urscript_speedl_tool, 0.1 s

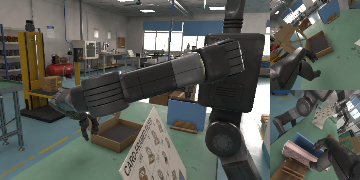R 347 298 1150, 0 100 1, -42 0 -91, 44, tips 15 17 124, 24 77 125, 6 76 125, -10 40 66, -21 39 59. L -178 386 759, 10 99 8, -36 11 -93, 35, tips 15 -22 124, 24 -72 126, 6 -72 125, -10 -40 66, -21 -39 59. Base. Camera 502, 1 23 97, 100 -4 0

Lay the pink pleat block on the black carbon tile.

speedl(in_tool([-0.006, 0.012, 0.000, 0.00, 0.00, 0.00]), a=5) # right
rq_move(138) # right
set_thumb([0.000, 0.000, 0.000]) # right
set_index([0.000, 0.000, 0.000]) # right
set_middle([0.000, 0.000, 0.000]) # right
set_ring([0.000, 0.000, 0.000]) # right
set_little([0.000, 0.000, 0.000]) # right
speedl(in_tool([0.000, 0.000, 0.000, 0.00, 0.00, 0.00]), a=5) # left
rq_move(161) # left
set_thumb([0.000, 0.000, 0.000]) # left
set_index([0.000, 0.000, 0.000]) # left
set_middle([0.000, 0.000, 0.000]) # left
set_ring([0.000, 0.000, 0.000]) # left
set_little([0.000, 0.000, 0.000]) # left
set_base([0.000, 0.000, 0.00])
